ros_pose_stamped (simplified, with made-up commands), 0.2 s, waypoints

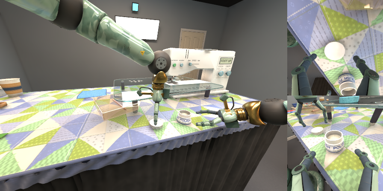R 464 19 28, -3 93 -37, 100 4 0, 72, tips 0 -42 97, 0 41 97. L 390 149 38, 0 0 -100, 95 31 0, 67, tips 0 39 96, 0 -39 96. Camera 114 46 214, 82 46 -33, 49 -87 0
right_pose: {position: {x: 0.4637, y: 0.0191, z: 0.0284}, orientation: {x: -0.575, y: -0.596, z: -0.389, w: 0.402}}
right_gripper: {position: 0.0721}
right_thumb: {thumb_x: 0.0000, thumb_y: -0.0419, thumb_z: 0.0966}
right_index: {index_x: 0.0000, index_y: 0.0411, index_z: 0.0968}
left_pose: {position: {x: 0.3897, y: 0.1491, z: 0.0380}, orientation: {x: 0.588, y: 0.809, z: 0.001, w: 0.000}}
left_gripper: {position: 0.0671}
left_thumb: {thumb_x: 0.0000, thumb_y: 0.0392, thumb_z: 0.0964}
left_index: {index_x: 0.0000, index_y: -0.0388, index_z: 0.0964}

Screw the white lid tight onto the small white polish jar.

right_pose: {position: {x: 0.4635, y: 0.0228, z: 0.0272}, orientation: {x: -0.576, y: -0.597, z: -0.389, w: 0.402}}
right_gripper: {position: 0.0709}
right_thumb: {thumb_x: 0.0000, thumb_y: -0.0418, thumb_z: 0.0959}
right_index: {index_x: 0.0000, index_y: 0.0401, index_z: 0.0968}
left_pose: {position: {x: 0.3887, y: 0.1492, z: 0.0371}, orientation: {x: 0.588, y: 0.809, z: 0.001, w: 0.000}}
left_gripper: {position: 0.0660}
left_thumb: {thumb_x: 0.0000, thumb_y: 0.0382, thumb_z: 0.0964}
left_index: {index_x: 0.0000, index_y: -0.0378, index_z: 0.0964}
